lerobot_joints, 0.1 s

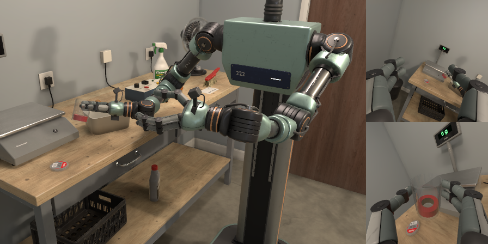R joints -22 42 115 119 66 25, 470 -559 1081, 65 -75 12, -69 -65 -32, 54, tips 0 -36 145, 12 34 147, -12 35 146. L joints 51 -10 61 -100 72 -138, 690 -78 1246, 22 -97 6, -92 -18 35, 88, tips 0 53 145, 12 -52 147, -12 -52 146. Torso joints 774. Camera 1330 404 1535, -79 -48 -38, -53 85 2
{"right_j1.pos": -21.8, "right_j2.pos": 42.1, "right_j3.pos": 114.9, "right_j4.pos": 119.4, "right_j5.pos": 66.4, "right_j6.pos": 25.1, "right_grip.pos": 43, "right_thumb_x.pos": 0.0, "right_thumb_y.pos": -36.1, "right_thumb_z.pos": 145.3, "right_index_x.pos": 11.5, "right_index_y.pos": 34.4, "right_index_z.pos": 146.7, "right_middle_x.pos": -11.5, "right_middle_y.pos": 35.3, "right_middle_z.pos": 146.3, "left_j1.pos": 50.5, "left_j2.pos": -9.9, "left_j3.pos": 60.5, "left_j4.pos": -99.8, "left_j5.pos": 72.1, "left_j6.pos": -138.3, "left_grip.pos": 70, "left_thumb_x.pos": 0.0, "left_thumb_y.pos": 53.1, "left_thumb_z.pos": 145.2, "left_index_x.pos": 11.5, "left_index_y.pos": -51.9, "left_index_z.pos": 146.5, "left_middle_x.pos": -11.5, "left_middle_y.pos": -51.8, "left_middle_z.pos": 146.5, "t1.pos": 774.4}

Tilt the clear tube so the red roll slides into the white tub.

{"right_j1.pos": -21.4, "right_j2.pos": 43.8, "right_j3.pos": 116.6, "right_j4.pos": 125.3, "right_j5.pos": 77.2, "right_j6.pos": 22.7, "right_grip.pos": 31, "right_thumb_x.pos": 0.0, "right_thumb_y.pos": -25.7, "right_thumb_z.pos": 143.5, "right_index_x.pos": 11.5, "right_index_y.pos": 25.0, "right_index_z.pos": 144.5, "right_middle_x.pos": -11.5, "right_middle_y.pos": 27.9, "right_middle_z.pos": 145.3, "left_j1.pos": 50.5, "left_j2.pos": -9.9, "left_j3.pos": 60.5, "left_j4.pos": -99.8, "left_j5.pos": 72.1, "left_j6.pos": -138.3, "left_grip.pos": 70, "left_thumb_x.pos": 0.0, "left_thumb_y.pos": 53.2, "left_thumb_z.pos": 145.2, "left_index_x.pos": 11.5, "left_index_y.pos": -52.6, "left_index_z.pos": 146.4, "left_middle_x.pos": -11.5, "left_middle_y.pos": -52.2, "left_middle_z.pos": 146.5, "t1.pos": 774.4}
